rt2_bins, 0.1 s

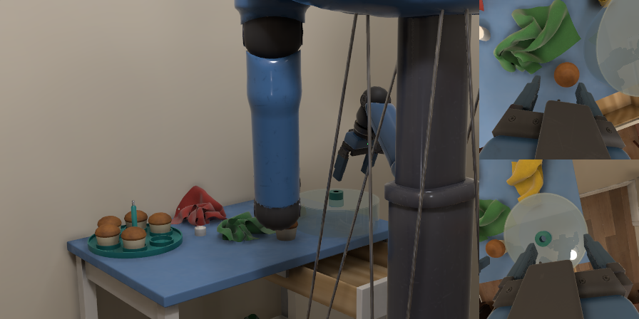R 417 -301 966, 39 0 -92, -1 -100 0, 94. L 421 -51 915, 23 -14 -96, -52 -86 0, 72. Base. Camera -984 1012 1401, 81 -55 -20, -56 -83 -3

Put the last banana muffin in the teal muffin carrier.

0 128 128 128 128 128 128 0 130 124 115 129 128 126 60 128 128 128
